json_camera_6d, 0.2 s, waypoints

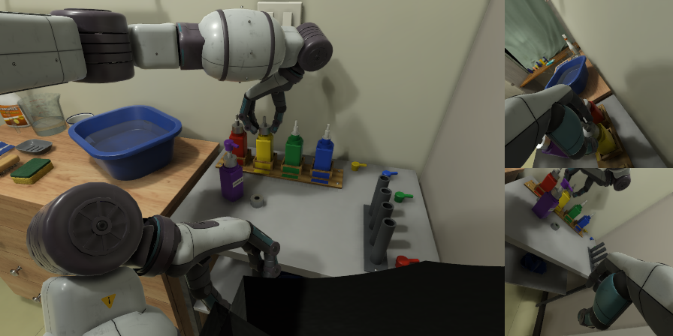R -12 186 428, 37 85 38, 68 -52 52, 50, tips 22 23 154, 30 93 155, 6 93 154. L 35 -122 823, 3 83 56, 97 12 -23, 34, tips 21 -30 153, 30 -85 155, 6 -85 155. Base. Camera 1306, -2 -82 -57
{"right": {"position": [-0.012, 0.186, 0.428], "rotation": [-0.638, -0.066, 0.767, 0.678, -0.521, 0.518], "gripper": 0.050, "thumb": [0.022, 0.023, 0.154], "index": [0.030, 0.093, 0.155], "middle": [0.006, 0.093, 0.154]}, "left": {"position": [0.035, -0.122, 0.823], "rotation": [0.256, -0.551, 0.794, 0.966, 0.118, -0.230], "gripper": 0.034, "thumb": [0.021, -0.030, 0.153], "index": [0.030, -0.085, 0.155], "middle": [0.006, -0.085, 0.155]}, "base": [0.000, 0.000, 0.000]}

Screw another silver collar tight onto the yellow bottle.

{"right": {"position": [-0.012, 0.186, 0.428], "rotation": [-0.638, -0.067, 0.767, 0.678, -0.521, 0.518], "gripper": 0.050, "thumb": [0.022, 0.023, 0.154], "index": [0.030, 0.092, 0.155], "middle": [0.006, 0.094, 0.154]}, "left": {"position": [0.035, -0.122, 0.823], "rotation": [0.258, -0.549, 0.795, 0.966, 0.119, -0.231], "gripper": 0.031, "thumb": [0.021, -0.032, 0.153], "index": [0.030, -0.081, 0.154], "middle": [0.006, -0.082, 0.154]}, "base": [0.000, 0.000, 0.000]}
